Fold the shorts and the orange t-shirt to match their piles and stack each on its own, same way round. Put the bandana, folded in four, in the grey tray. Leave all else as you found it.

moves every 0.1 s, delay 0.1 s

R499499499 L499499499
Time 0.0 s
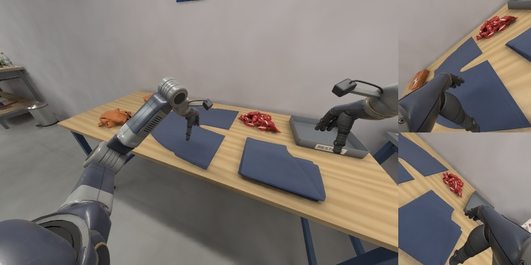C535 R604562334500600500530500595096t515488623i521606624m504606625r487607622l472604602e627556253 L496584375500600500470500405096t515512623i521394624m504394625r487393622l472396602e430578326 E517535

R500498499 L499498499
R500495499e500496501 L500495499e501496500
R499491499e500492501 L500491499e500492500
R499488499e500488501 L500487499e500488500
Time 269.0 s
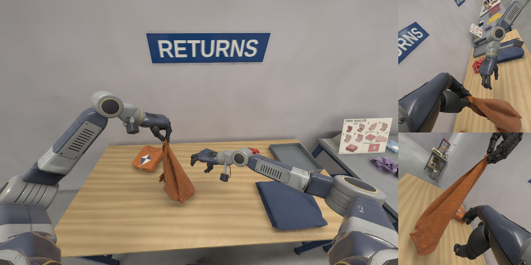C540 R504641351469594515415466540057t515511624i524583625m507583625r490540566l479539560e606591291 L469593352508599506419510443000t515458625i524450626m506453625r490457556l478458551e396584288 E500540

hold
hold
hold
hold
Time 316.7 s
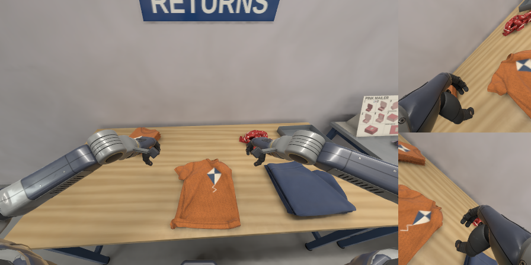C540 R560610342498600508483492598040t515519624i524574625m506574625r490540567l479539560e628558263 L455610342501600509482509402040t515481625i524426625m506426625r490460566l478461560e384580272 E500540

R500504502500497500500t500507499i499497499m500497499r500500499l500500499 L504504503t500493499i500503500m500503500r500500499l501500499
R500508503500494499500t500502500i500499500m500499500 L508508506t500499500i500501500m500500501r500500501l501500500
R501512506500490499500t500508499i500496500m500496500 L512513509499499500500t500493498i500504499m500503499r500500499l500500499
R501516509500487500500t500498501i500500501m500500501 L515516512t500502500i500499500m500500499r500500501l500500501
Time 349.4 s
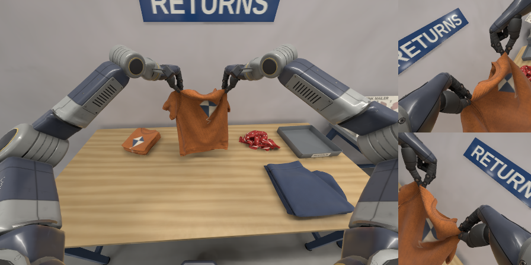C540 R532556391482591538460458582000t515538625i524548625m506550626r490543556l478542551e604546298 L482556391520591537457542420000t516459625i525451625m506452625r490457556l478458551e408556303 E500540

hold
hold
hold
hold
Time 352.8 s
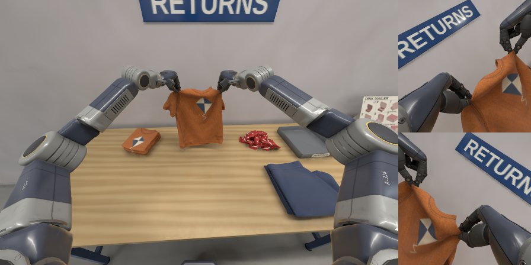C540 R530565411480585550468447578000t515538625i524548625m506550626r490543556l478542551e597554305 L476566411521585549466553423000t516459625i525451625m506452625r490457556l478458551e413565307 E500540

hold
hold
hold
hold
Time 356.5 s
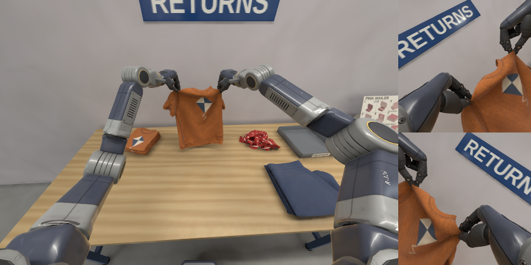C540 R530565411480585550468447578000t515538625i524548625m506550626r490543556l478542551e596554305 L476565411522585549466553423000t516459625i525451625m506452624r490457556l478458551e434586311 E500540

R499499498e495516505
Re491526508 Lm498518488
Re488531508 Le500498501
Re487529507 L499499498500500500500
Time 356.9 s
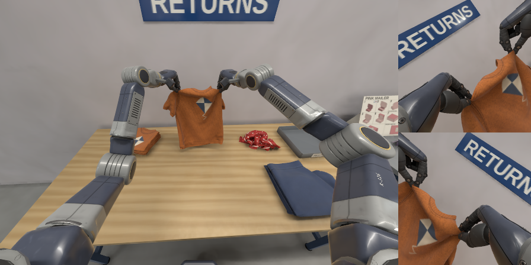C540 R529564411480585549468447578000t515538625i524548625m506550626r490543556l478542551e595560306 L476565411521585549466553423000t516459625i525451625m506452624r490457556l478458551e440588312 E500540

Re484528507
Re481527507
Re479526506 L500498499
Re478524505
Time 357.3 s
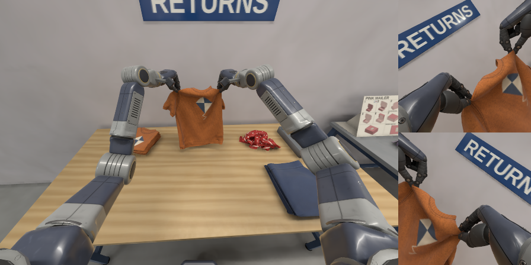C540 R530565411480585549468447578000t515538625i524548625m506550626r490543556l478542551e589572309 L476565411521585548465553422000t516459625i525451625m506452624r490457556l478458551e440588312 E500540

Re477521505
Re476517505
Re474516504
Re473514504
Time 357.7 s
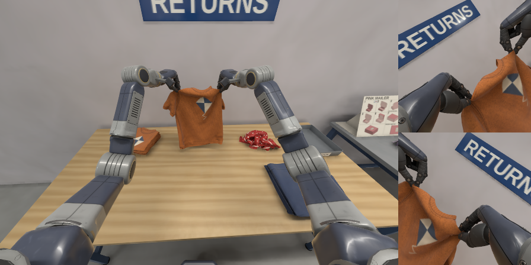C540 R530564411480585549468447578000t515538625i524548625m506550626r490543556l478542551e580582311 L476565411521585548465553422000t516459625i525451625m506452624r490457556l478458551e440588312 E500540

Re472513503
Re471510503
R500500497e474509501 L500500497
R500504493e486510498 L500503492
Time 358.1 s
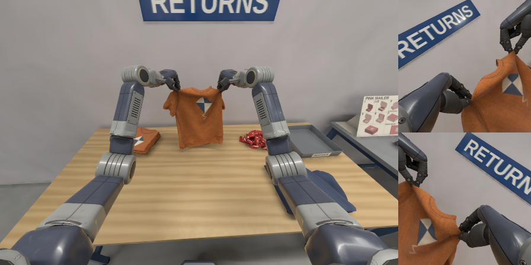C540 R530564411480584549468447578000t515538625i524548625m506550626r490543556l478542551e568588312 L476565411521585548465553422000t516459625i525451625m506452624r490457556l478458551e440588312 E500540

R500509488 L500506487499500500500
R501514481499500499500 L501510481
R501518476498500499500 L501514477499500501500
R501519475 L501516475499500501500
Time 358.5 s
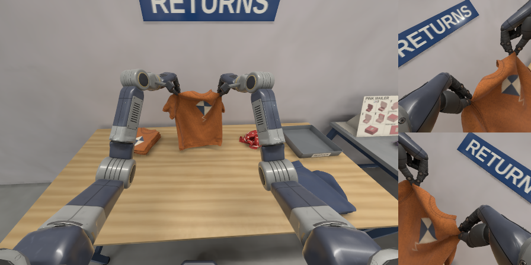C540 R530569406480585549468447579000t515538625i524548625m506550626r490543556l478542551e565595309 L476568406521585548466552422000t516459625i525451625m506452624r490457556l478458551e439593310 E500540

R500520476499500500500 L501516475
R500520476498500499500 L501517476498500501500
R501521476 L500517476
R501520477 L500518476
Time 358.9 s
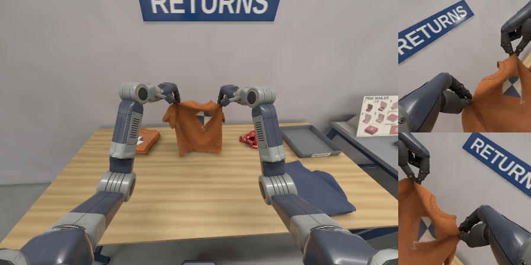C540 R530578396481586547468449580000t515538625i524548625m506550626r490543556l478542551e566605303 L476575396520586547465551421000t516459625i525451625m506452624r490457556l478458551e438603304 E500540

R501521477498499500500 L501519476499501500500
R500521477 L501520477498501501500
R500521477499499499500 L501520477498501501500
R501521477499499499500 L501521477
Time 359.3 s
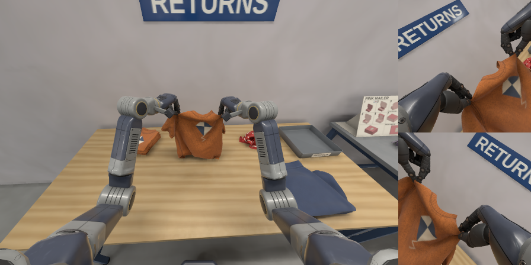C540 R530587386481587546467450580000t515538625i524548625m506550626r490543556l478542551e567615295 L477584386520587545464549421000t516459625i525451625m506452624r490457556l478458551e438612297 E500540

R501521478 L500521477499501500500
R500521478498499500500 L500521477
R500521478 L501522477499501501500
R501521478499499499500 L501523477498501501500
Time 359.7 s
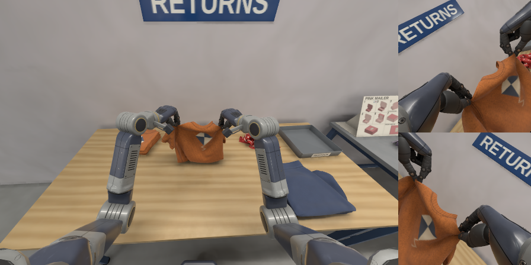C540 R531597377481588544466452581000t515538625i524548625m506550626r490543556l478542551e567623286 L477593376520588544463548420000t516459625i525451625m506452625r490457556l478458551e438621288 E500540

R501521478499499499500 L501522477
R500521478 L501522477
R500521478499499500500 L501523477499500501500
R501521478499499499500 L500523477498501501500
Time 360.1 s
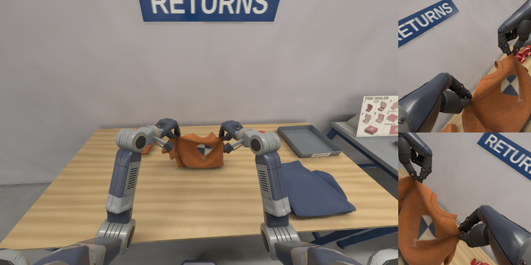C540 R531606368481588543465453581000t515538625i524548625m506550626r490543556l478542551e565630275 L477603367520589542462547420000t516459625i525451625m506452625r490457556l478458551e440628277 E500540

R501521478498499499500 L500522477
R500521478 L501522477
R500521478499499500500 L501523477
R501521478499499500500 L501522478499501501500
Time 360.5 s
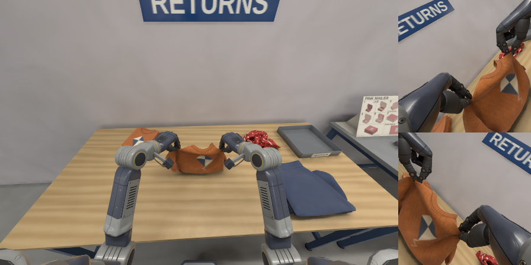C540 R531616358482589541463455581000t515538625i524548625m506550626r490543556l478542551e563635262 L477614357519589541461545419000t516459625i525451625m506452625r490457556l478458551e443634263 E500540

R501521478499498499500 L501522477498501501500
R501521478498498499500 L501522477498501501500
R501520478 L500522477498501501500
R501520478498499499500 L500521477
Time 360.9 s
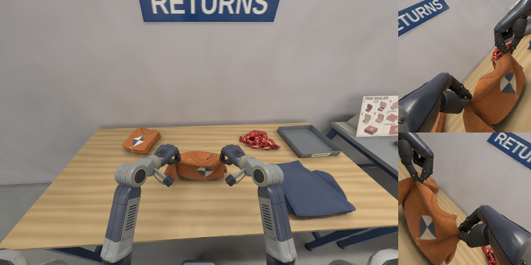C540 R531625349481590539461457581000t515538625i524548625m506550626r490543556l478542551e560638248 L478624348519590538460543419000t516459625i525451625m506452625r490457556l478458551e447637249 E500540

R500521478 L500521477498501501500
R500521478499499499500 L501522477
R500521478499498499500 L501522478499501501500
R501521478498498499500 L501521477499501501500
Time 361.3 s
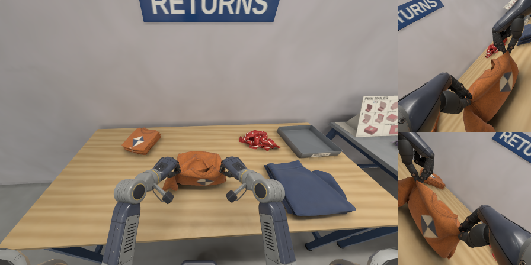C540 R532635340482591537460459582000t515538625i524548625m506550626r490543556l478542551e555637234 L478633338518591536458540419000t516459625i525451625m506452625r490457556l478458551e453637234 E500540

R501521478 L501521477498502501500
R501521478498499500500 L501522477
R500521478 L500522477499501500500
R500521478499498499500 L500522477498501501500
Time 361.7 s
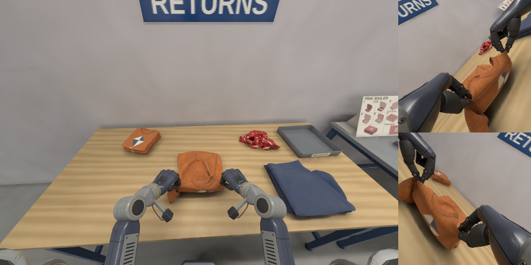C540 R532644331482592535458461582000t515538625i524548625m506550626r490543556l478542551e550634221 L478643328518592534456538419000t516459625i525451625m506452625r490457556l478458551e458634219 E500540

R500521478499498499500 L501522477
R501520479498499499500 L501521477499501501500
R501521478498499499500 L501521477499501501500
R500521478498499499500 L500522478498501501500
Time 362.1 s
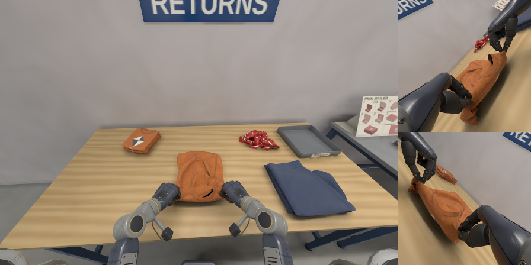C540 R532653322482593532455463582000t515538625i524548625m506549626r490543556l478542551e546629210 L479653318517593532455536419000t516459625i525450625m506452625r490457556l478458551e462628207 E500540

R500520479499498499500 L500521479
R500516483 L501517482499501500500
R501511488499499500500 L501512487
R500505494 L500506494
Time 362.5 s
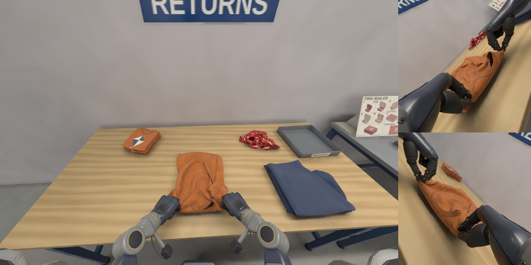C540 R532662313483594531453465581000t515538625i524548625m506549626r490543556l478542551e545624202 L479661310517594530454534418000t516459625i525451625m506452625r490457556l478458551e463622198 E500540

hold
R500500500
hold
L500499499
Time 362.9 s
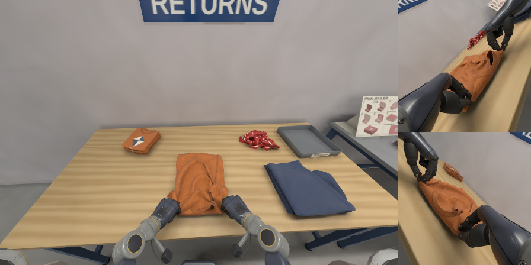C540 R532663312482594530453465581000t515538625i524548625m506549626r490543556l478542551e545624201 L479663308517594530453534418000t516459625i525450625m506452625r490457556l478458551e462621197 E500540

hold
R500500501
hold
hold
hold
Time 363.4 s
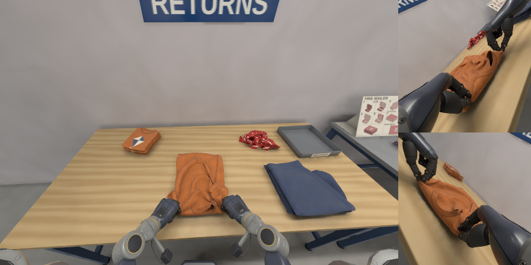C540 R532663312482594530453465581000t515538625i524548625m506549626r490543556l478542551e545624201 L479663308517594530453534418000t516459625i525450625m506452625r490457556l478458551e462621197 E500540

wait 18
Rt505539479i494484492m497481488r500500501 Lt504463479i494517492m498515490r500500501
Rt502520490i498500499m499496494r500499502l500499501 Lt502483491i498502498m500501496r500502503l501502502
Rt500496498i500516502m500514499r500498506l500499504 Lt500507499i501487500m500485500r500502505l501503505
Rt500487500i501518501m500518500r500498509l501498505 Lt499517500i501483501m500481501r500502508l501502507
Rt500482501i500519500m500518500 Lt498520501i500483499m500481502l500501506
Rt500488501i500510499m500509500l500500502 Lt499512501i499491499m500490501r500500504l500500503
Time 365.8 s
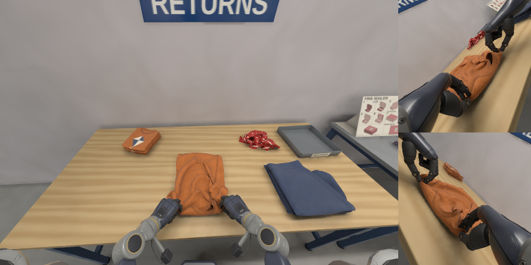C540 R532663312482594530453465581011t515535623i524561626m506561625r490540562l478540555e545624201 L479663308517594530453534418010t516464623i525439626m506439624r490460562l479461556e462621197 E500540

Rt500496500i499503499m500502500l500500502 Lt500503500i499498499m500498500
Rr500500501 Lr500500501l500500501
Rt500501500i500499500l500500502
Rm500499500
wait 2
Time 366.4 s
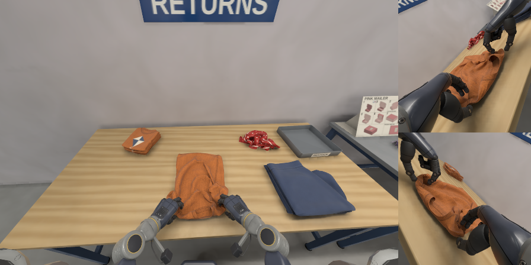C540 R532663312482594530453465581030t515525624i524569625m506569625r490540566l479539559e545624201 L479663308517594530453534418029t515475624i524431625m506431625r490460566l478461560e462621197 E500540

Rl501499501
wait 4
L500500500
L500500501
hold
hold
hold
R500499499t500499500i500501500m500501500 L500499499t500502500i500498500m500498500
R501493498499501499500t500495500i500505500m500505500 L499493498499500501500t500505500i500495500m500495500
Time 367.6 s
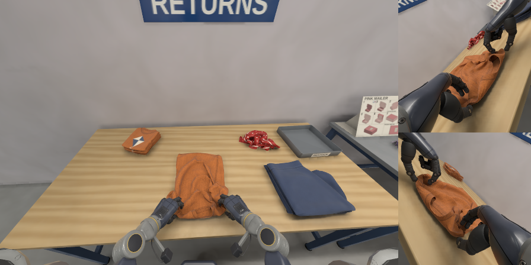C540 R532663312482594530453465581030t515525624i524569625m506569625r490540566l479539560e545624201 L479663308517594530453534418029t515475624i524431625m506431625r490460566l478461560e462621197 E500540

R502485496498501498500 L498486496497501502500
R503477495496500498500 L496478495496501502500
R505472495494499497500 L494472496495500503500
R507470498494499496500 L492471498495501503500
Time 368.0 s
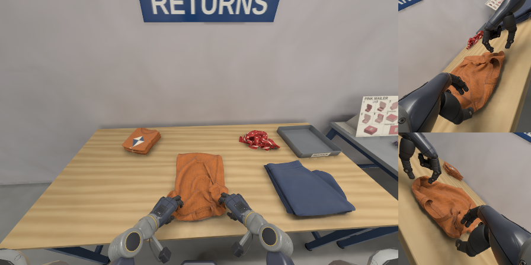C540 R533657311485595527453469583039t515520624i524574625m506574625r490540566l479539560e544624201 L478657307515595526452530418039t515480624i524426625m506426625r490460566l478461560e463621198 E500540

R509471501495498497500 L490472501495502503500
R512473503496497497500 L487473504495503503500
R514474505496497497500 L485474507495504503500
R516474508495497498500 L482475510495504502500
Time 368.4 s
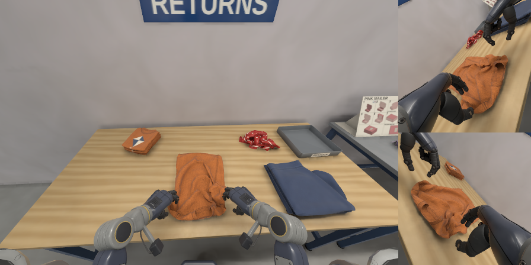C540 R537645310489597520449478583039t515520624i524574625m506574625r490540566l479539560e547630211 L473645307511598519449522417039t515480624i524426625m506426625r490460566l478461560e462627206 E500540

R518476510495497498500 L481476512496503502500
R515481509496497498500 L483481511497503502500
R512487507497497498500 L487487508497503502500
R506493503 L493493504
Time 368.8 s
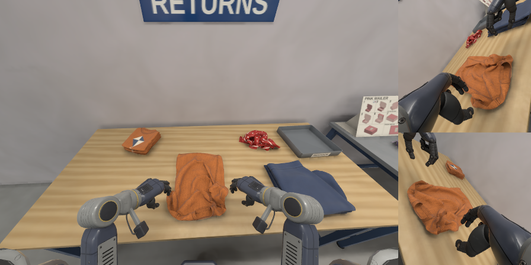C540 R545635314492599513445485582039t515520624i524574625m506574625r490540566l479539560e552637230 L466635311509599513444515419039t515480624i524426625m506426625r490460566l478461560e456636227 E500540

hold
hold
hold
hold
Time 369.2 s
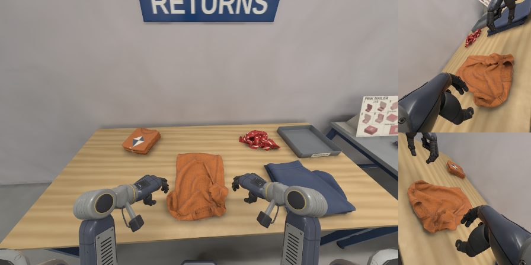C540 R546633315492599511443486581039t515520624i524574625m506574625r490540566l479539560e554637235 L464633312508599511443514419039t515480624i524426625m506426625r490460566l478461560e455637232 E500540

L501499500
L503497502501501500500
L506494506503504499500
L511490511506506498500
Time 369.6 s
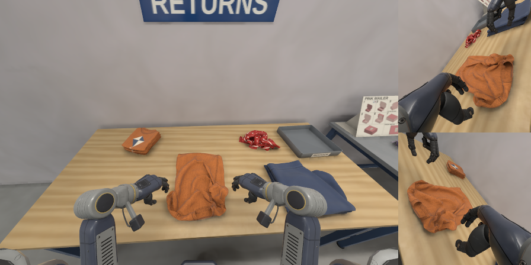C540 R546633315492599511443486581039t515520624i524574625m506574625r490540566l479539560e554637235 L464633313508599511442514420039t515480624i524426625m506426625r490460566l478461560e454637233 E500540

L515486515508509497500
L518483518509512497500
L521480520510514498500e485501527
L522478519511515499500e479499529
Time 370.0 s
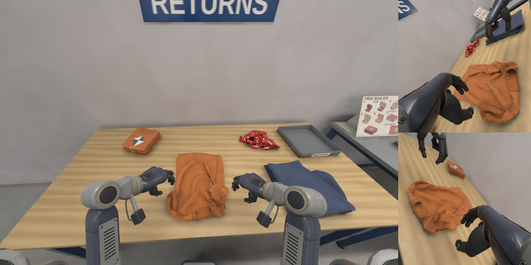C540 R546633315493599511443486581039t515520624i524574625m506574625r490540566l479539560e554637235 L471627320514597520433524430039t515480624i524426625m506426625r490460566l478461560e451638240 E500540

L521480516510516500500e475497529
L521482514509518501500e472494530
L519486511508519502500e468490529
L515492507506519504500e463487526
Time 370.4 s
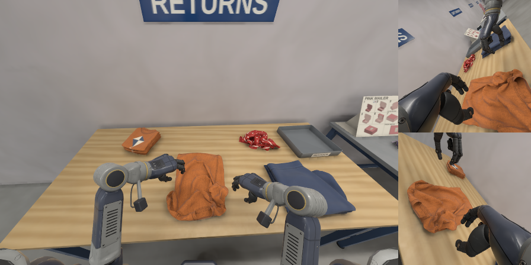C540 R546633315492599511443486581039t515520624i524574625m506574625r490540566l479539560e554637235 L481619328520593530418532453039t515480624i524426625m506426625r490460566l478461560e441636254 E500540

L510500503504518506500e460484523
L503507501501516507500e458481519
L497514498497514507500e457477514
L491520495494512508500e458474509
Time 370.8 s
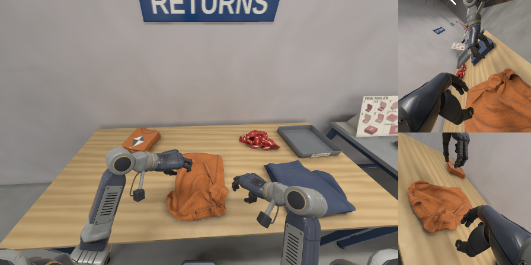C540 R546633314492599511443486581039t515520624i524574625m506574625r490540566l479539560e554637235 L485618331520593530406527479039t515480624i524426625m506426625r490460566l478461560e423629264 E500540

L484524494493509508500e460473505
L479526493492507508500e462472501
L476526491491505508500e466472499
L475524490490502507500e471474497
